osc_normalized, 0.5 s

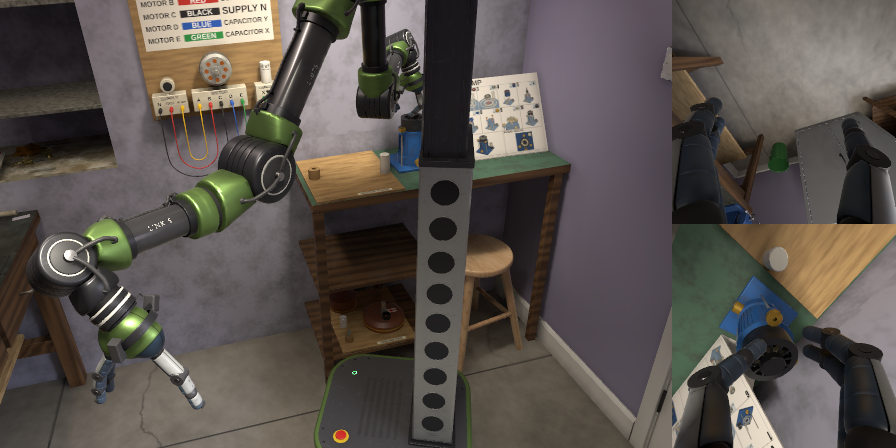R 28 -610 219, 22 -24 -94, 92 -28 29, 39, tips 0 -28 145, 12 28 146, -12 28 146. L 298 723 209, 0 0 -100, -100 0 0, 126, tips 0 75 145, 12 -74 147, -12 -74 147. Base. Camera -110 1235 806, 19 -85 -49, -98 -19 -5

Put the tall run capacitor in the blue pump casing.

[0.104, 0.093, -0.138, -0.086, -0.141, -0.529, 0.33, 0.000, -0.012, 0.007, 0.000, 0.009, 0.007, 0.000, 0.007, 0.006, 0.000, 0.002, -0.002, 0.000, 0.000, 0.000, -1.00, 0.000, 0.000, 0.000, 0.000, 0.000, 0.000, 0.000, 0.000, 0.000, 0.000, 0.000, 0.000]
